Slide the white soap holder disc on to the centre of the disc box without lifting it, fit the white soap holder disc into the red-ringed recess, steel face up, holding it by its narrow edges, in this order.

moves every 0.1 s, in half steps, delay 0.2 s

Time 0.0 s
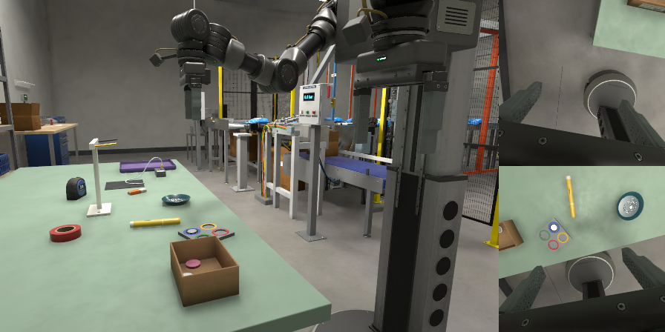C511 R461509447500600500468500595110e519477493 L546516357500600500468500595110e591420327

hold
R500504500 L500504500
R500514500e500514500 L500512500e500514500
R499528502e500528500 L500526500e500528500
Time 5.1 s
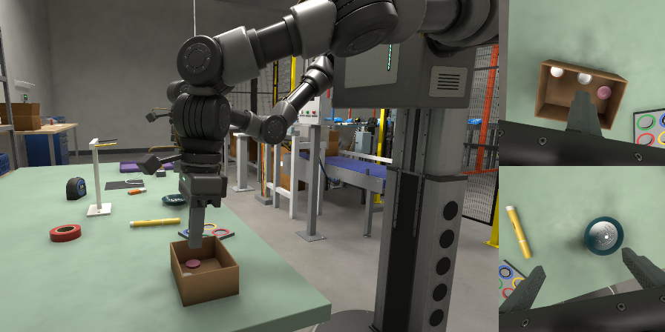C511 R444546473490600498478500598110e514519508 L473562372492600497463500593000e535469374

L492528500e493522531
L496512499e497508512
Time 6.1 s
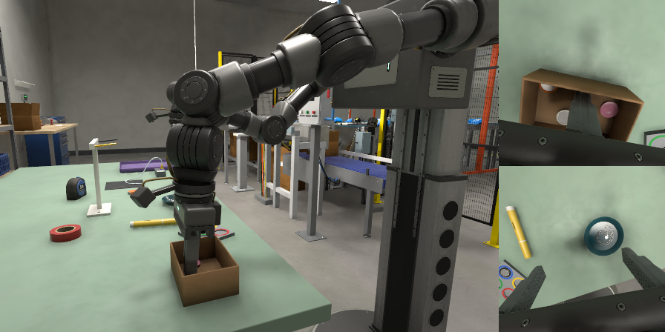C511 R444546473490600498478500598110e514519508 L473572372494600498463500593000e533476381

L531504500501500496500
L514504502
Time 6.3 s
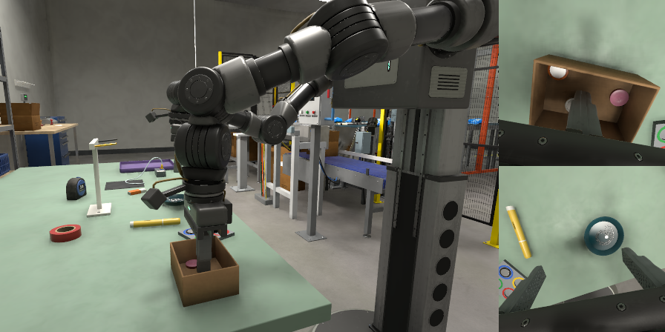C511 R444546473490600498478500598110e514519508 L479572371498600499463500593000e535475375

hold
hold
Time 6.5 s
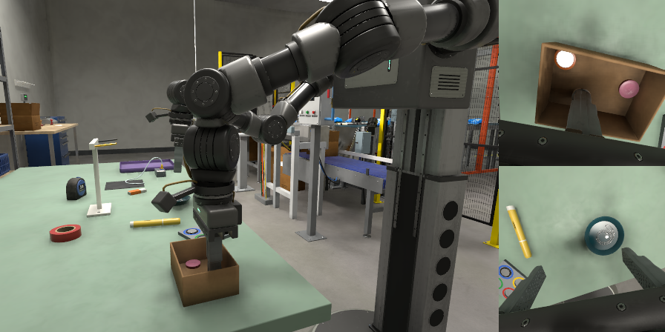C511 R445546473490600498478500598110e514519508 L482573371500600500463500593000e537475372

L500500500
hold
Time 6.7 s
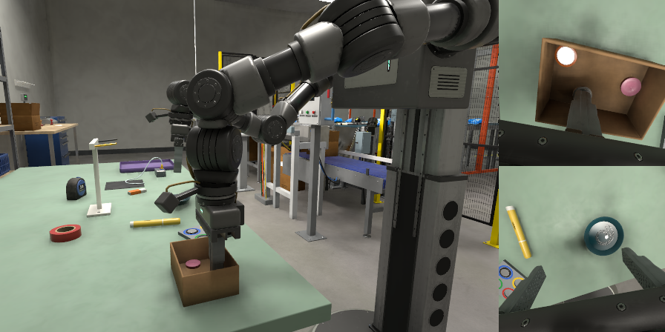C511 R444546473490600498478500598110e514519508 L483573371500600500463500593000e537475371

L499502502
L499504502
L500508500
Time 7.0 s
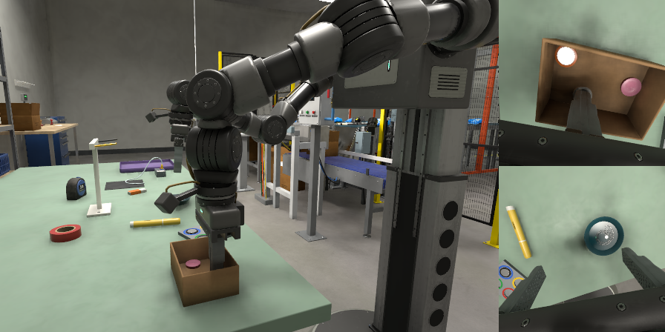C511 R444546473490600498478500598110e514519508 L483573371500600500463500593000e537475371

L500510500
L500508500
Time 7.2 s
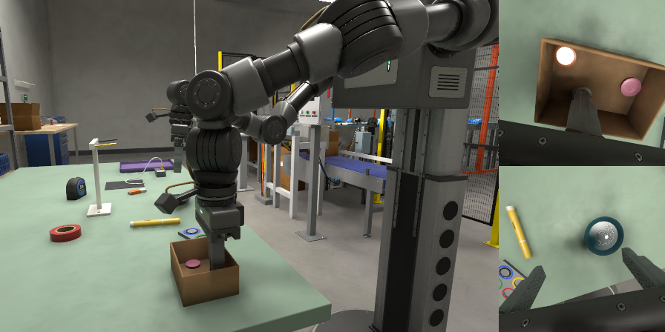C511 R444546473490600498478500598110e514519508 L483573372500600500464500593000e537475371

L498508501
L496508501
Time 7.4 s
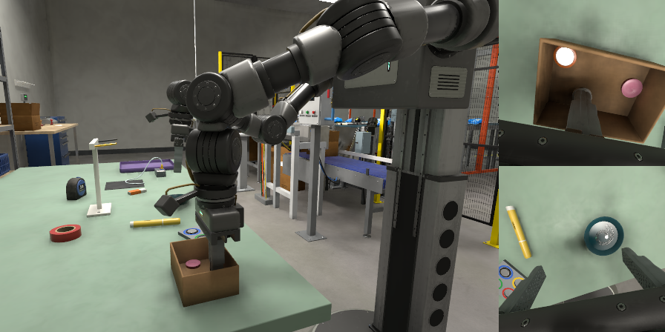C511 R444546473490600498478500598110e514519508 L483574372500600500463500593000e537476372

L491508502
L487508503
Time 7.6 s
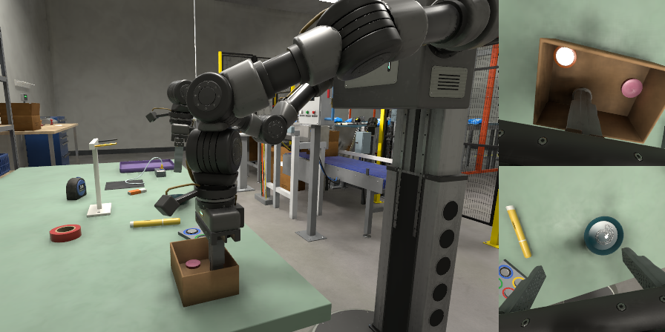C511 R445546473490600498478500598110e514519508 L483574372500600500463500593000e537476372

L484508506
L482508505
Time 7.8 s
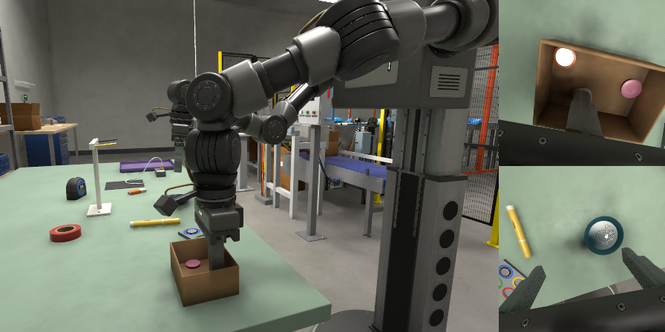C511 R445546473490600498478500598110e514519508 L482574372500600500463500593000e536476373

L482508505
L482508503
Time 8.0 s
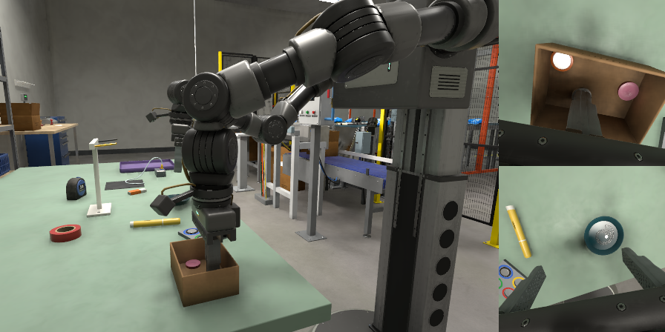C511 R445546473490600498478500598110e514519508 L481574372500600500463500593000e535476376

L482508503
L484508504
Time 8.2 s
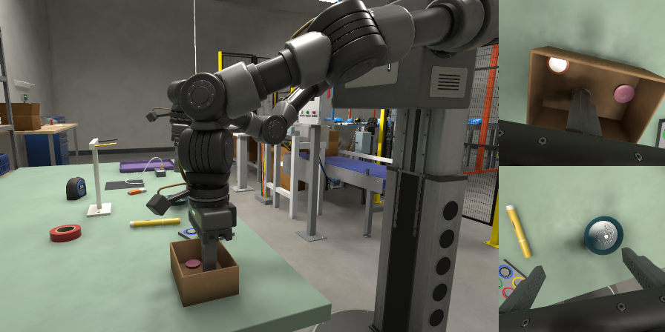C511 R445546473490599498478500598110e514519508 L479574372500600500463500593000e534477379

L486508505
L491508504
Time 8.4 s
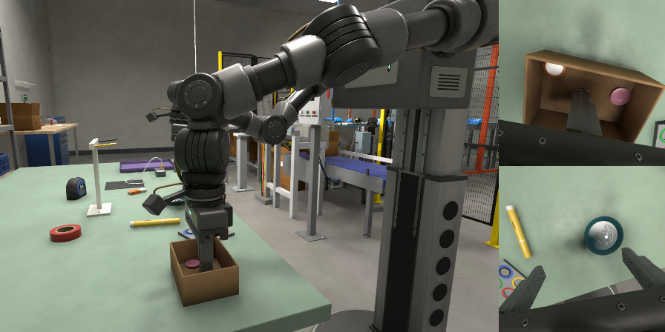C511 R445546473490600498478500598110e514519508 L478574373500600500463500593000e533478382

hold
hold
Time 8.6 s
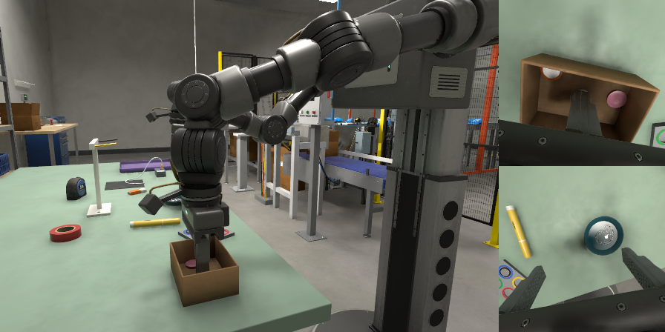C511 R445546473490600498478500598110e514519508 L476574373500600500463500593000e531480387

hold
L500500500
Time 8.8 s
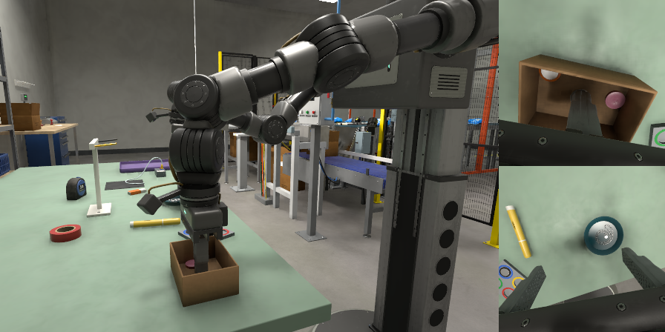C511 R445546473490600498478500598110e514519508 L476574373500600500463500593000e531480387

L500494500500500500538
L502492499
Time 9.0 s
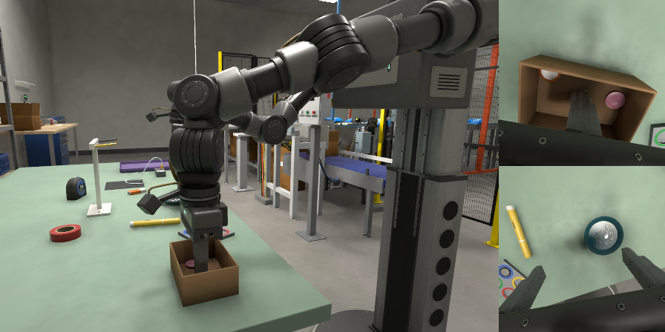C511 R445546473490600498478500598110e514519508 L476574373500600500463500593000e531480387

L506492500
hold
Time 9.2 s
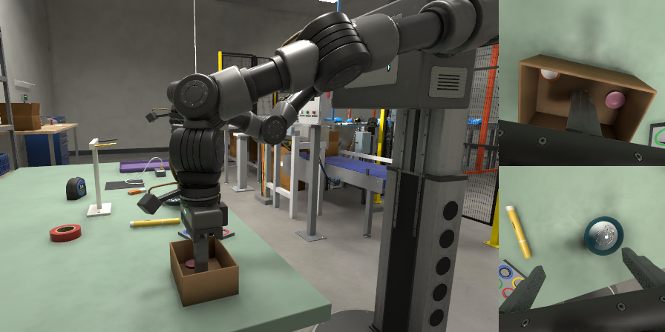C511 R444546473490600498478500598110e514519508 L476574373500600500463500593000e531479386

hold
hold
